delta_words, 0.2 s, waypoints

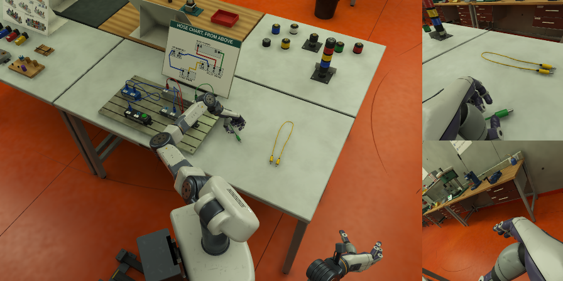R 446 1165 491, 32 38 87, 93 6 -36, 96, tips 15 -12 123, 21 106 124, 4 106 125, -13 107 122, -28 104 102. L 71 1364 1124, 21 86 -47, -91 0 -42, 12, tips 18 -27 107, 17 -66 108, 6 -43 74, -10 -40 66, -21 -39 59. Base. Camera 1400, -3 78 62, 100 4 0

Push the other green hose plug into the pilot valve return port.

R right 0 L down 2 tipaway 0 open 1t499501500i500500500m500500500r500500500l499500499 B500500500
